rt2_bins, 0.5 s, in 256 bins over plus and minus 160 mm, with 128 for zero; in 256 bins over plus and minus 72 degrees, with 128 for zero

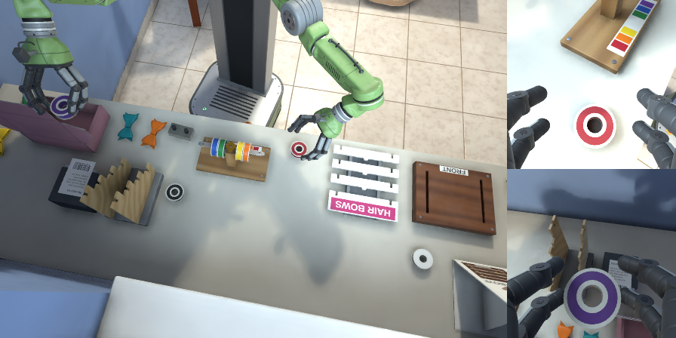R 714 -88 363, 62 26 -74, 39 -92 1, 51, tips 19 -34 147, 18 34 147, -18 35 147, -18 -34 147. L 439 443 74, 46 -49 -74, -73 -68 -1, 87, tips 18 52 147, 18 -51 147, -18 -51 146, -18 52 146. Base. Camera 917 472 1013, -34 -13 -93, -39 92 1

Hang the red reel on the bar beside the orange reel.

0 128 128 128 128 128 128 150 128 128 128 128 128 128 128 127 129 128 128 128 124 129 123 127 128 128 82 128 125 128 128 130 128 128 130 128 128 126 128 128 128 128
